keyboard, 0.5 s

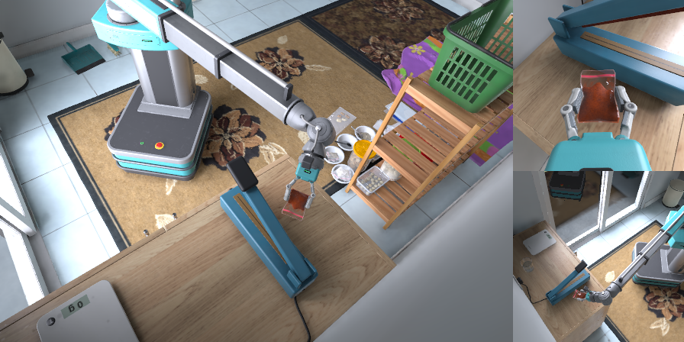R 146 746 411, -31 54 -78, -93 1 37, 47. Camera 834, 4 83 56, 100 -5 0

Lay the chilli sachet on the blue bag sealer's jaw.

> a17 r7 w13 k2 e19 j1 x1
